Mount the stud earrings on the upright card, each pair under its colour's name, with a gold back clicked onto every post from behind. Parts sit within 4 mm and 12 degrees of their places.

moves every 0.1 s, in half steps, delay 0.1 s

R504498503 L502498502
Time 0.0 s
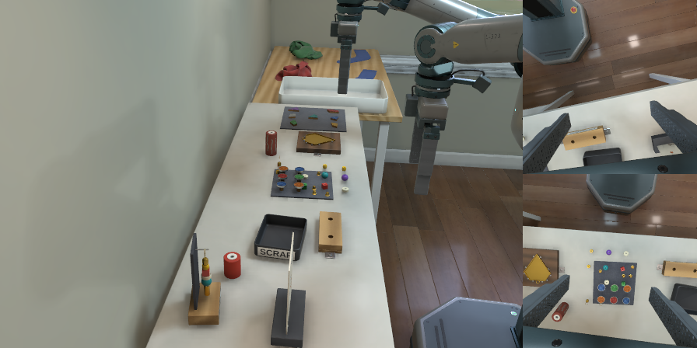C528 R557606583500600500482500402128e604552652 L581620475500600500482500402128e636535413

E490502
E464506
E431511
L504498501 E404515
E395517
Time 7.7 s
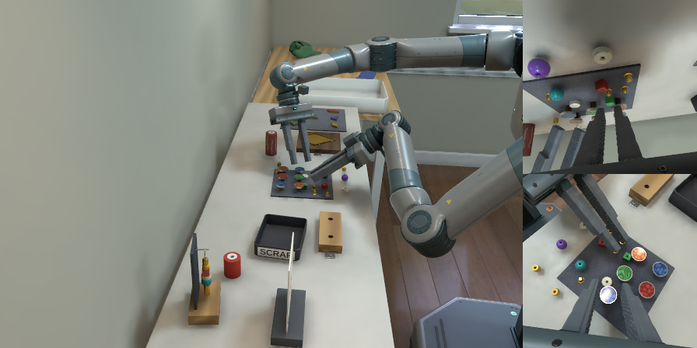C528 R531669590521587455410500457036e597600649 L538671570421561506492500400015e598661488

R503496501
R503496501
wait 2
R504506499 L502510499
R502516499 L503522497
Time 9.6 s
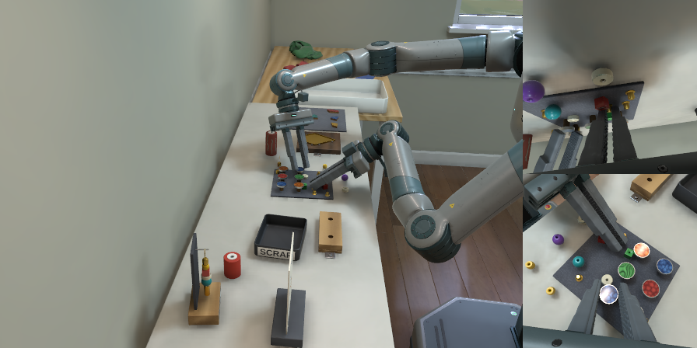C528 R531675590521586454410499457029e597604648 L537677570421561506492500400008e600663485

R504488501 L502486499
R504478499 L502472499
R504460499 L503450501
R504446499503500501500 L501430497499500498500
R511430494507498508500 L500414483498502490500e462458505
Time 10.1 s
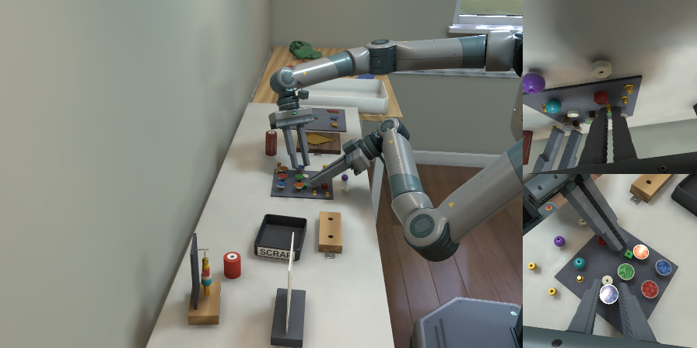C528 R531672590521586454410500457029e597602649 L537674569421561506492500400008e599662486

R522420490514496514500 L499408462499502479500e454446496
R534410483523492523500 L497402439497502469500
R542404476529490528500 L497402420496502461500e447426477
R547402472532488531500 L495404410494504455500e435392449
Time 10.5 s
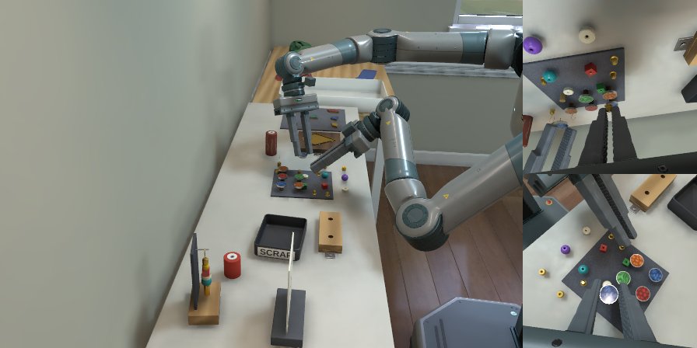C528 R533660589516590461410497456029e598593655 L537660565427568507491500400008e592655486

R551402471532488531500 L497408403494504453500e428356420
R551402471531486533500 L497410397493502451500e433334403
R553404470531486533500 L497410393494502449500e449334401
R553408470532486535500 L500412396496502448500e466346412
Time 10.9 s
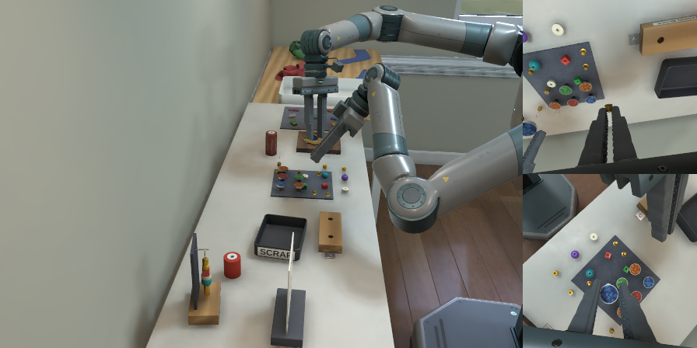C528 R541645584501598479415489449029e601576659 L536646550446584506489499401008e581634476

R551416471530486536500 L500416400496502448500e479360425
R547428470528484535500 L500426413496502453500e488374438
R540440475525486533500 L500438425495502457500e494390453
R531456480517488528500 L502454448497502467500e497416469
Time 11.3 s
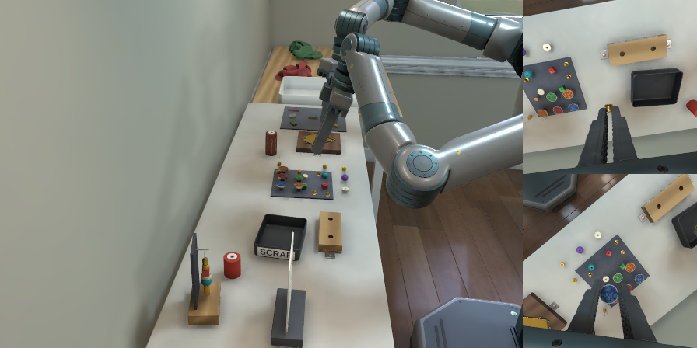C528 R549631579481598495422482439029e603560657 L535632533472596503487500401008e577611462

R521470488511492524500 L503468467496502478500e498444484
R512484493503494514500 L503482484
hold
hold
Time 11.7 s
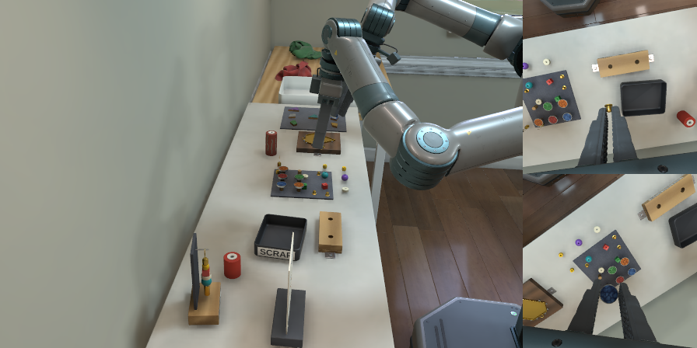C528 R552625576468595501429477434029e604552654 L535626526487599502486500401008e577599458

hold
hold
hold
R503498503501500502500
L503498503
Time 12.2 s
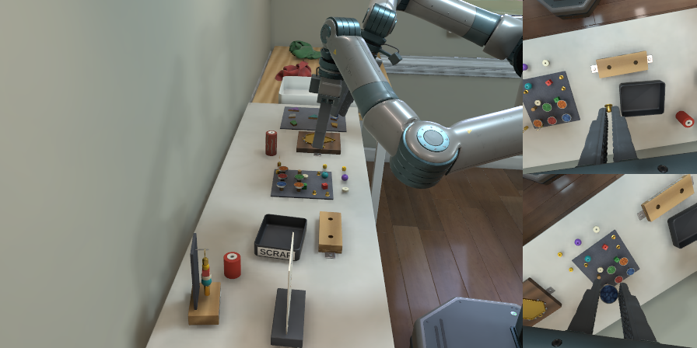C528 R552625576467594501430476433029e605552655 L535626526487599501486500401008e577599458

hold
hold
hold
hold
B501505501
